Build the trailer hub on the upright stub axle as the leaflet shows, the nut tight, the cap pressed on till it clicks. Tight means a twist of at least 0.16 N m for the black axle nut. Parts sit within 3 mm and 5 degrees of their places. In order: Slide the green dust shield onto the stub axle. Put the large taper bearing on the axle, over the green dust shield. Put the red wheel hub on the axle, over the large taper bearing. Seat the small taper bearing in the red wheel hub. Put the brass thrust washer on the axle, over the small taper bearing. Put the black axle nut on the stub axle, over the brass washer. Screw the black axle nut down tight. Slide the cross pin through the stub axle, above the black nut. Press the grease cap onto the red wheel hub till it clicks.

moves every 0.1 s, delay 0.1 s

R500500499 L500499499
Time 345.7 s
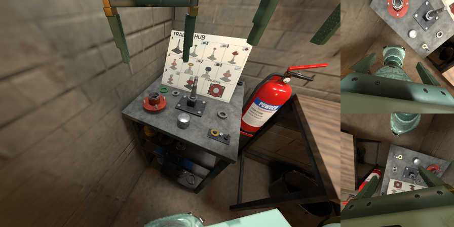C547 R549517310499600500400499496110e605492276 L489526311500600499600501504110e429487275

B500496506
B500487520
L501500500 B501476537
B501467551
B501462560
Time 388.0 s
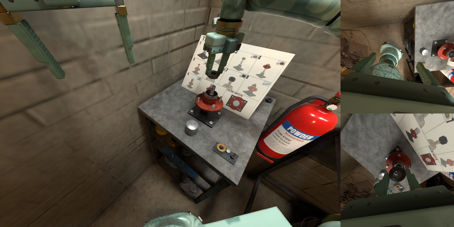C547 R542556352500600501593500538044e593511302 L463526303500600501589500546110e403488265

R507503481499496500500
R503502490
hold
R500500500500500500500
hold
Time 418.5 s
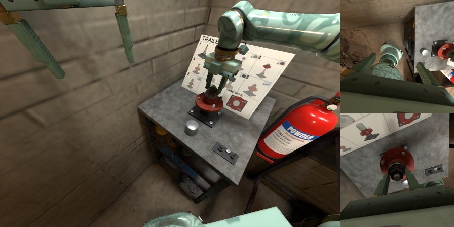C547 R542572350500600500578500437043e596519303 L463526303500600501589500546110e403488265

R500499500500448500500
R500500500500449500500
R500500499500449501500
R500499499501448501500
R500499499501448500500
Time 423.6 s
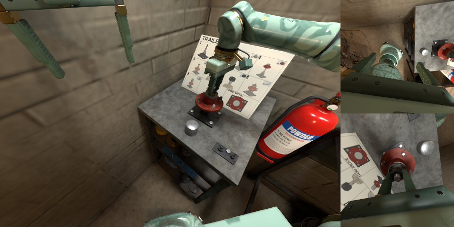C547 R542572350501600500418501442029e597524304 L463525303500600501589500546110e403488265

hold
R499499499500500501514
hold
hold
hold
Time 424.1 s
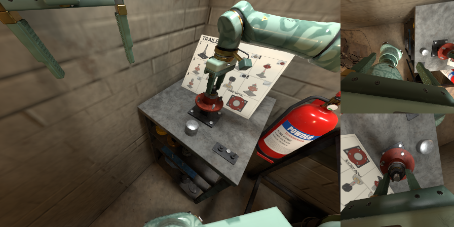C547 R542572350500600500418500442043e597525304 L463525303500600501589500546110e403488265

hold
R501500500500491500500
R500499500500480500500
R500499499500468500500
R500499499500459500500
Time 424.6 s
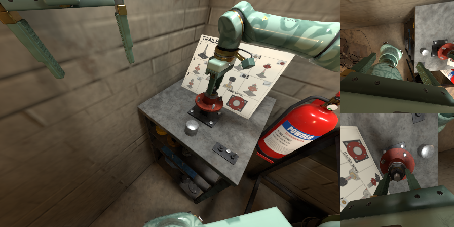C547 R542572350500600500438500422043e597524304 L463525303500600501589500546110e403488265

R500499500500452500500e500492498
R500499500500448500500
R500499499501446500500
R500499499501445501500
R500500499500446500500
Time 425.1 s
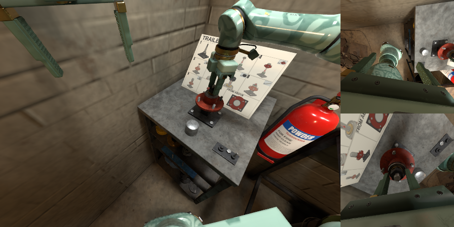C547 R542571349500600500530500405043e597520303 L463525302500600501589500546110e403487265

R500500500500446500500
R500499500500445500500
R500499499501446500500
R500499499501445500500
R500500499500445500500e498491498
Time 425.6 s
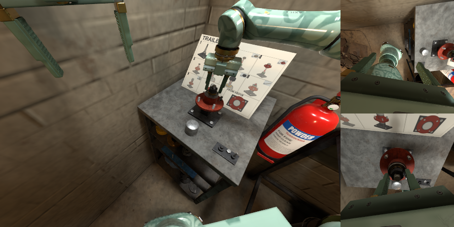C547 R542572349500600500597500477043e596517303 L463525302500600501589500546110e403487265

R500500500500445500500
R500499500500446501500
R500499499500446501500
R500499499501446500500
R500500499501446500500
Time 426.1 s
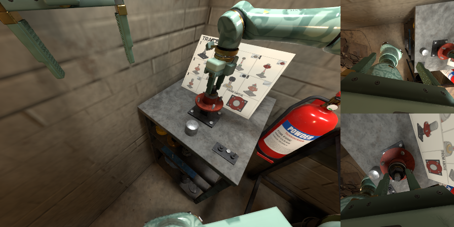C547 R542572350500600500562500579043e596515302 L463526303500600501589500546110e403488265

R500499499500446500500
R500499500500446500500
R500500500500445500500
R500500499500445500500
R500499499500446500500
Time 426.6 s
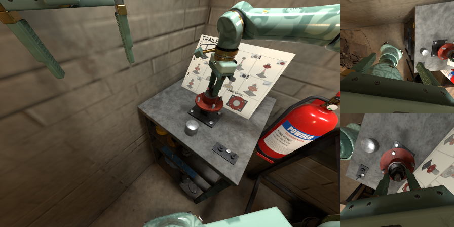C547 R542572350500600500464500593043e595513302 L463525303500600501589500546110e403488265

R500499500500448500500
R500499500500453501500
R500499499500460501500
R500500499500469500500
R500500500500482500500
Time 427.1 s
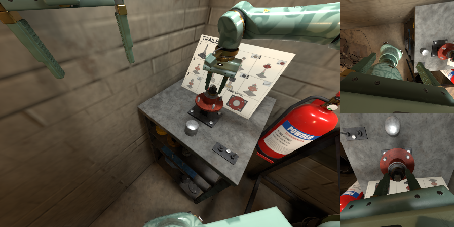C547 R542572350500600500412500547043e595512301 L463525303500600501589500546110e403488265

R500499500
hold
R500499499500500500460
R500500499500500500460
R500500499500500500460
hold
R500499500
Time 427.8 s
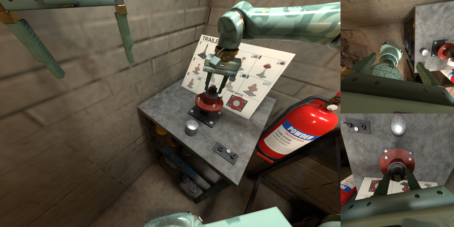C547 R542572350500600500409500542035e595512301 L463525303500600501589500546110e403487265

hold
R500499500501500500490
R500499500500500500490
R500499500500501500490
R500499500501509500500
R500499500500520500500
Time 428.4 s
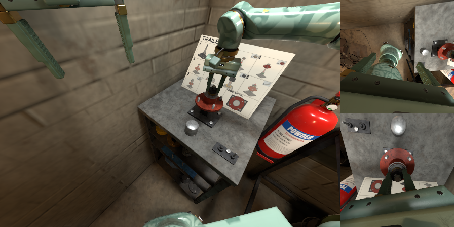C547 R542572350500600500412500547029e595513301 L463525303500600501589500546110e403487265

R500499499500532499500
R500499499500541499500
R500499499500548499500e500498499
R501499499500553499500
R501499499500554499500
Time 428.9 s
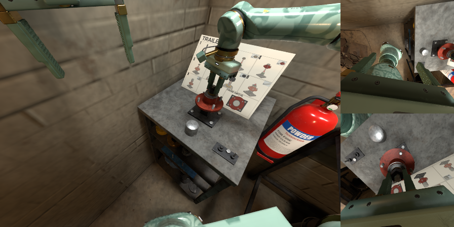C547 R542572350500600500471500596029e596513301 L463526303500600501589500546110e403488265

R501499499499555499500
R501499499499554499500
R501499498499554500500
R501499498499555500500
R501499498499555500500
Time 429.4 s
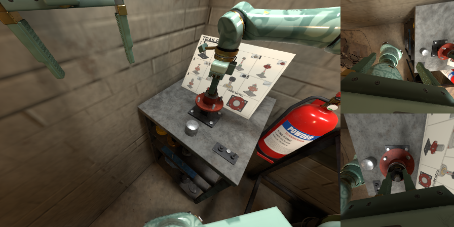C547 R542572350500600501574499567029e596515302 L463526303500600500589500546110e403488265

R500499498499555500500
R500499498498555500500
R500499497499555500500
R500499497499555501500
R500499497499555501500e501502500
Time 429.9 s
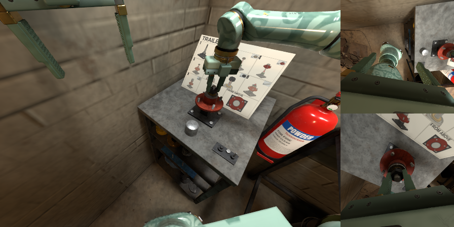C547 R542573350501600501598500480029e597518302 L463526303500600500589500546110e403488265

R500499497499555501500
R499499497499555501500
R499499498499554501500
R499499498499555501500
R499499498499554501500
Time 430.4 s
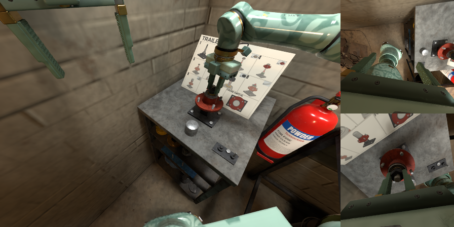C547 R542573350501600500522500403029e597520303 L463525303500600501589500546110e403487265

R499499498500551501500
R499499498500548501500
R499499499500540501500
R499499499500531501500
R499499499500518501500
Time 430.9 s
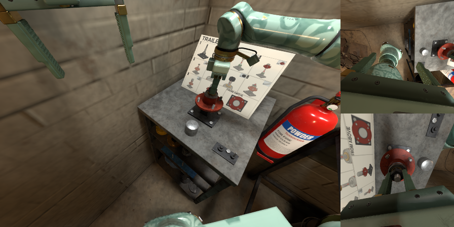C547 R542573350501600500451500413029e597523304 L463525303500600501589500546110e403488265

hold
R499499499500501501500
hold
R499499499500500501514
hold
hold
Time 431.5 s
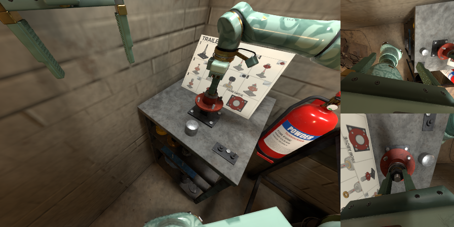C547 R542573350501600500448500414043e597523304 L463526303500600501589500546110e403488265

hold
R500499500500499500500
R500499500500491500500
R500499499500481500500
R500500499500470500500
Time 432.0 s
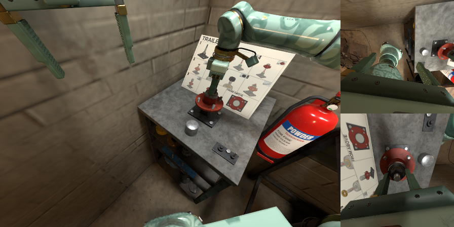C547 R542572350500600500461500408043e597523304 L463526303500600501589500546110e403488265

R500500500501461501500
R500499500501455501500e500492498
R500499499500450500500
R500499499500449500500
R500500500501449500500
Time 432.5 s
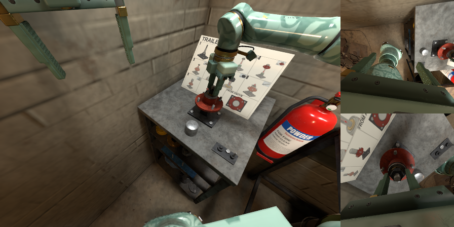C547 R542573350500600500536500407043e597520304 L463526303500600501589500546110e403488266

R500499500501449500500
R500499499500449500500
R500499499500448500500
R500500499500448500500
R500500499501448500500
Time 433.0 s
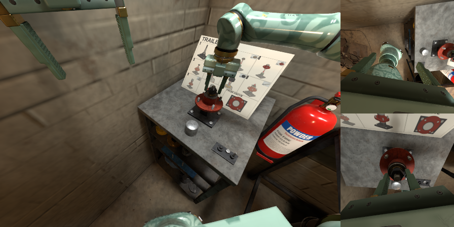C547 R542573350500600500597500477043e596518303 L463526303500600501589500546110e403488266

R500499500501448500500
R500499500500448500500
R500499499500448501500
R500500499500448501500
R500499499500448500500
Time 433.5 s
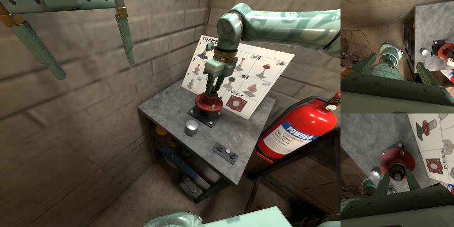C547 R542573350500600500566500575043e596516302 L463526303500600501589500546110e403488266

R500499500500448500500
R500499500500449500500
R500500499501451500500
R500500499501454500500
R500499499500463500500
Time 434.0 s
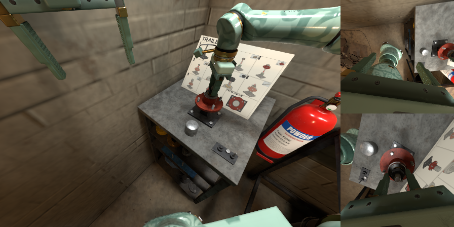C547 R542573350500600500486500599043e596515302 L463526303500600501589500546110e403488266

R500499500500471500500
R500499500500483500500
hold
R500499499500499500500
R500500499500500500460
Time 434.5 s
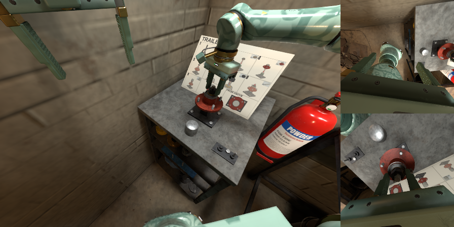C547 R542573350500600500451500587043e595514302 L463526303500600501589500546110e403488266

R500500499500500500460
R500500499500500500468
hold
R501499499500501500500
R501499499499509500500
R501499499500520500500e500498499
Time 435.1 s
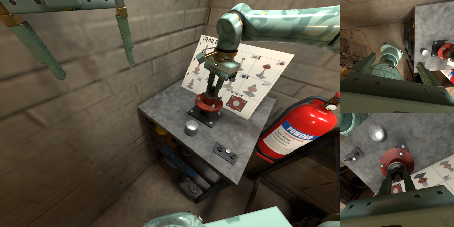C547 R542573350500600500456500590029e595514302 L463526303500600501589500546110e403488266

R501499499500531500500
R501500499500539500500
R501500499500546500500
R501500499499551500500
R501500498499553500500
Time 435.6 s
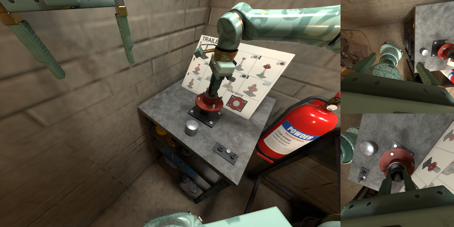C547 R542573350500600500520500598029e596515302 L463526303500600501589500546110e403488265

R501499498500553500500
R501499498499553500500
R501499498499553500500
R500499498499553500500
R500499497499553500500e499501501
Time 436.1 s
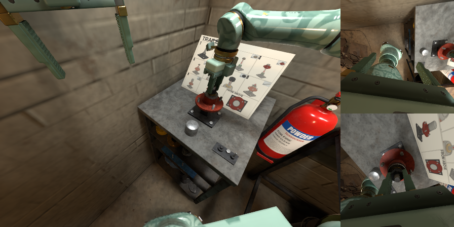C547 R542573350500600501593500537029e596517303 L463526303500600500589500546110e403488265

R500499497499553500500
R500499497499553500500
R500499497499553500500
R500499497499554501500
R499499498499553501500
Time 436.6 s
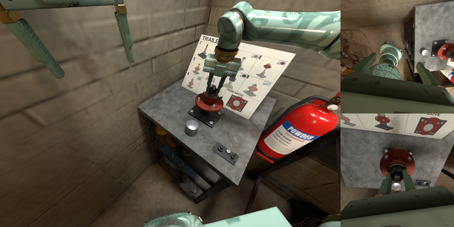C547 R542573350500600501581500442029e597519303 L463525303500600501589500546110e403487265

R499499498499553501500
R499499498499553501500
R499499498499553501500
R499499498500554501500
R499499498500553501500e500502501
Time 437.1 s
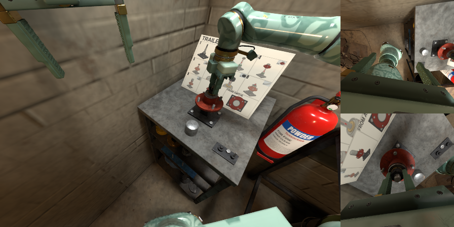C547 R542573350501600500485500401029e597522303 L463525303500600501589500546110e403487265

R499499499499550501500
R499499499500546501500
R499499499500538501500
R499499499500530501500
R499499499500517501500
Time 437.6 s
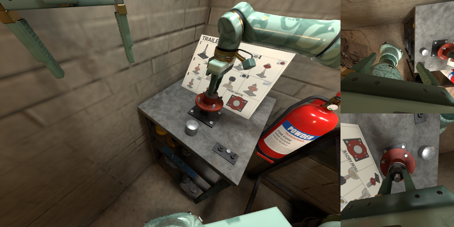C547 R542573349501600500422501437029e597523304 L463525303500600501589500546110e403487265

R499499500500506501500
hold
hold
R499499500500500501514
hold
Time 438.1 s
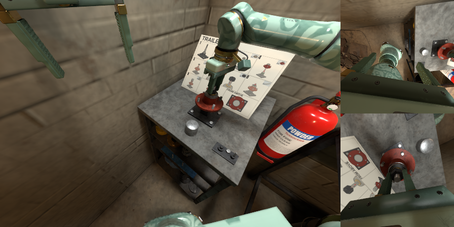C547 R542573350500600500416501446041e597524304 L463525303500600501589500546110e403487265

hold
hold
R501500499500499500500
R500500499500491500500
R500499499500480500500
R500499499500468500500
